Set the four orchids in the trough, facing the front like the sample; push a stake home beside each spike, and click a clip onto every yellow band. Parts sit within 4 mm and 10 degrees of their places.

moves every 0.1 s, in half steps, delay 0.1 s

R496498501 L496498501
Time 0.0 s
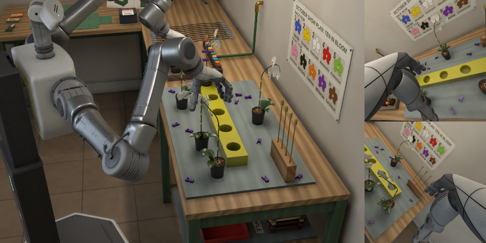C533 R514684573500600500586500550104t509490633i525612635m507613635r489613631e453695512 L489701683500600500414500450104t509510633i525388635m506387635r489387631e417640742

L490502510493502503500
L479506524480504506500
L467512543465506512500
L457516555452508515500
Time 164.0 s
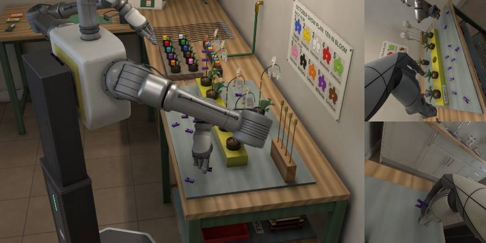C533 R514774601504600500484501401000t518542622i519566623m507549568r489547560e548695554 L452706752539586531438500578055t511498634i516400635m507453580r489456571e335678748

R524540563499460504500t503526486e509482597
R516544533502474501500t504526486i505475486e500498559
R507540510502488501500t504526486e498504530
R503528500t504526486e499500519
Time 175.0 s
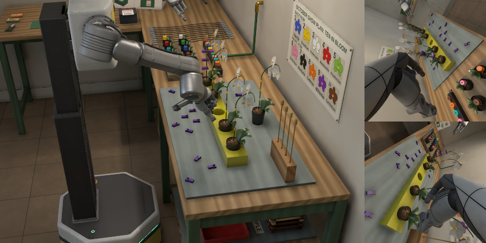C533 R521729622550586503493501600013t516530622i518572624m507547581r489544571e432634576 L494707829548587511478500598049t511494634i516405635m507453580r489456571e386673878

L571516442499516504500t503490490i501510491e621572495
L582520433502518508500t502490493i501510495e648576479
L592520426503522512500t502491497i501510498
L597520421504522514500t501493499i500506500
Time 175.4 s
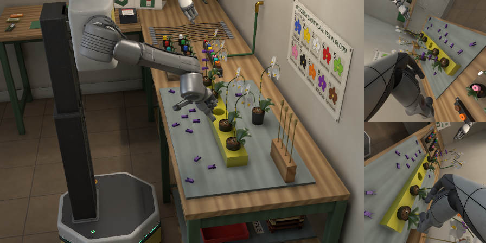C533 R521729622550586503493501600013t516530622i518572624m507547581r489544571e432634577 L509711817545589507489498599029t514481623i517419624m507453580r489456571e411683877

L597520421506520513500i501505500
L597518421507518511500t501497500i501504500
L597518422508516508500t501496500
L595526423508514506500t499502500i500504499
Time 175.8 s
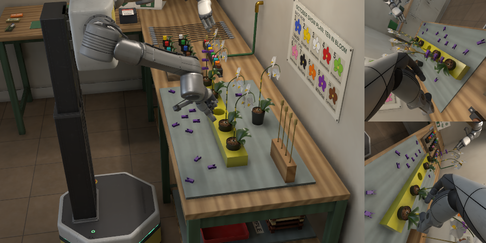C533 R521729622550586503493501600013t516530622i518572624m507547581r489544571e432634577 L529716800536593504504494600018t516474622i518427624m507453580r489456571e444691865

L590536424505514505500t500499499i501506498m500500498r500500498
L580550427502516501500t500498500i499500500m500501500r500501500
L570566428501520498500t500496500i500501500
L554582432499526496500t500493499i500503499m500500498r500500498
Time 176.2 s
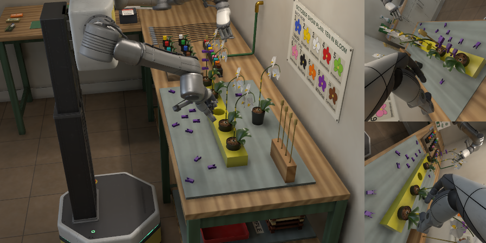C533 R521729622550586503493500600013t516530622i518572624m507547581r489544571e432634576 L551726782532595504518490598014t516472622i518431623m507453579r489457571e470695843

L541594435495530495500t500499500i500498500m500499500r500499500
L528604443490532494500
L521610447490534494500m500500502r500500502
L514614451491536496500
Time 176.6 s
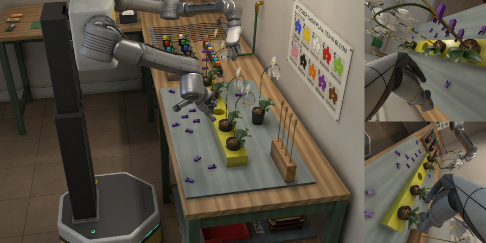C533 R521729622550586503493500600013t516530622i518572624m507547581r489544571e431634577 L559743769533594495536492593012t516469622i518430623m507453579r489456570e476701831

L509614454489536497500i500500501
L502608462489534499500
L501596471491528498500
L495574483496520499500
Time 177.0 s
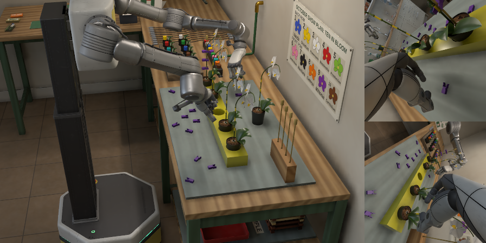C533 R521729622550586503493500600013t516530622i518572624m507547581r489544571e431634577 L562769758530593477561499579013t516470622i518429624m507453580r489457572e483709809

L493550496498512499500
L494524502
hold
L497498503502500499500
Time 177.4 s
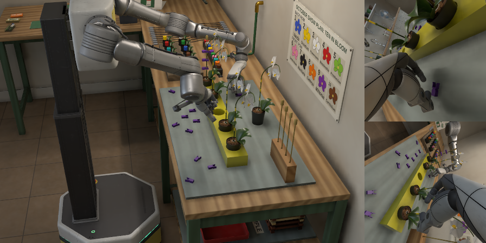C533 R521729622550586503493500600013t516530622i518572624m507547581r489544571e431634577 L561779756529592473567501574013t516470622i518429624m507453580r489457572e484709804

hold
L498496501500498500500t500501500i500499499
L504486501497488497500
L509474504497476495500
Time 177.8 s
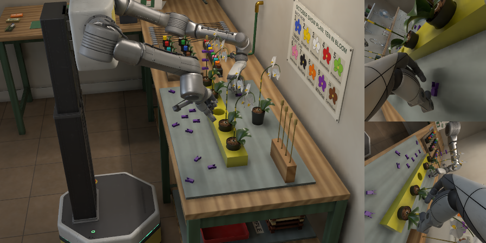C533 R521729622550586503493500600013t516530622i518572624m507547581r489544571e431634577 L561779756529592474567500574013t516470622i518428624m507453580r489457572e484709803

L512478507496464491500i499500500
L510490506493456489500e461532556
L503508503494460491500
L497520503497472495500
